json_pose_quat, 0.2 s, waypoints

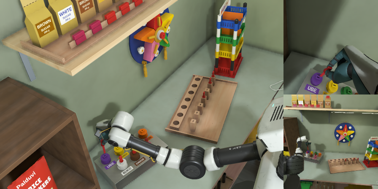R 737 -113 203, 19 13 -97, 90 -42 12, 0, tips 15 36 124, 16 54 125, 7 45 63, -10 42 56, -22 41 51. Base. Camera 60 599 1250, 40 -65 -65, -89 -45 -10
{"arm": {"position": [0.737, -0.113, 0.203], "rotation": [0.005, -0.835, -0.537, -0.117], "gripper": 0.000, "thumb": [0.015, 0.036, 0.124], "index": [0.016, 0.054, 0.125], "middle": [0.007, 0.045, 0.063], "ring": [-0.010, 0.042, 0.056], "little": [-0.022, 0.041, 0.051]}, "base": [0.000, 0.000, 0.000]}

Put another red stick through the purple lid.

{"arm": {"position": [0.740, -0.108, 0.200], "rotation": [0.003, -0.837, -0.534, -0.119], "thumb": [0.017, 0.049, 0.120], "index": [0.018, 0.041, 0.121], "ring": [-0.011, 0.042, 0.056], "little": [-0.021, 0.041, 0.051]}}
